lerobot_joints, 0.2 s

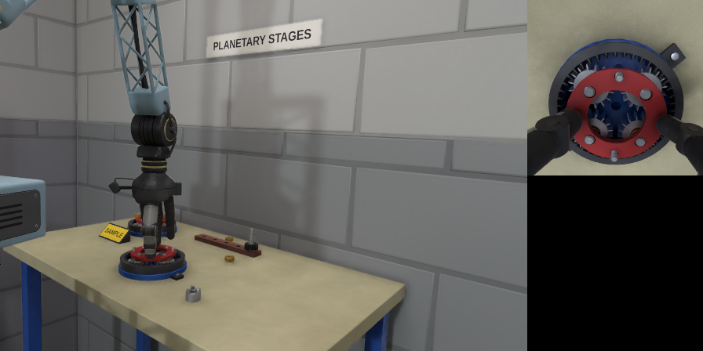R joints 7 34 4 128 -8 18 -22, 560 -34 65, 1 0 -100, 90 43 1, 74, tips 0 -45 176, 30 97 176, 0 52 178, -30 96 176. Torso joints 582. Base. Camera -239 -569 348, 94 31 -11, 32 -95 5
{"j1.pos": 7.4, "j2.pos": 33.5, "j3.pos": 4.1, "j4.pos": 128.1, "j5.pos": -7.9, "j6.pos": 18.1, "j7.pos": -21.9, "grip.pos": 49, "thumb_x.pos": 0.0, "thumb_y.pos": -45.1, "thumb_z.pos": 175.7, "index_x.pos": 30.3, "index_y.pos": 97.0, "index_z.pos": 175.7, "middle_x.pos": 0.0, "middle_y.pos": 52.1, "middle_z.pos": 177.9, "ring_x.pos": -30.3, "ring_y.pos": 96.0, "ring_z.pos": 175.6, "t1.pos": 582.4, "forward.pos": 0.0, "left.pos": 0.0, "turn_left.pos": 0.0}

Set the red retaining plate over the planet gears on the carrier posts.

{"j1.pos": 7.3, "j2.pos": 33.6, "j3.pos": 4.1, "j4.pos": 128.1, "j5.pos": -7.9, "j6.pos": 18.0, "j7.pos": -21.8, "grip.pos": 50, "thumb_x.pos": 0.0, "thumb_y.pos": -56.1, "thumb_z.pos": 175.7, "index_x.pos": 30.3, "index_y.pos": 114.0, "index_z.pos": 165.7, "middle_x.pos": 0.0, "middle_y.pos": 53.1, "middle_z.pos": 177.9, "ring_x.pos": -30.3, "ring_y.pos": 116.0, "ring_z.pos": 163.6, "t1.pos": 582.4, "forward.pos": 0.1, "left.pos": 0.0, "turn_left.pos": 0.0}
